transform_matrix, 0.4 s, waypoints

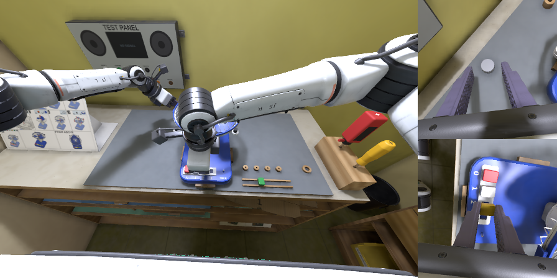R 379 31 85, 16 0 -99, 99 0 16, 25. L 699 155 75, 43 -44 -79, -71 -70 0, 49. Camera 148 3 489, 65 3 -76, 4 -100 0
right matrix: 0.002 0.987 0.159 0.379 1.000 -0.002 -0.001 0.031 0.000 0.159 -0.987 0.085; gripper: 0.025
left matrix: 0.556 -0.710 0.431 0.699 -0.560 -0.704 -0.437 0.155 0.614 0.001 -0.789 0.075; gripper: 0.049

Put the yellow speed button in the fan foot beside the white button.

right matrix: -0.007 0.989 0.150 0.379 1.000 0.007 0.000 0.030 -0.001 0.150 -0.989 0.069; gripper: 0.015
